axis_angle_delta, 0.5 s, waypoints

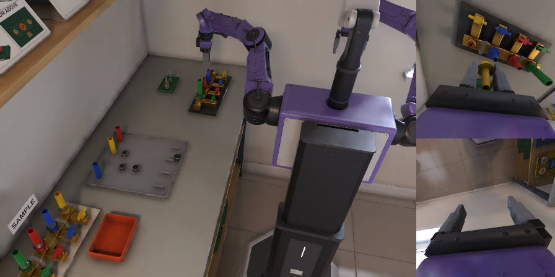R 544 -59 291, 0 0 -100, 0 100 0, 94. L 549 559 152, 0 0 -100, -99 -16 0, 34. Base. Camera -910 156 1046, 71 19 -68, 26 -97 -1

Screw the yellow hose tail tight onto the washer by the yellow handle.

right position: 0.0 0.0 0.0
left position: 4.9 -1.6 -3.7; rotation: 0.02 -0.19 0.98 2.7; gripper: 0.0
base: 0.0 0.0 0.0
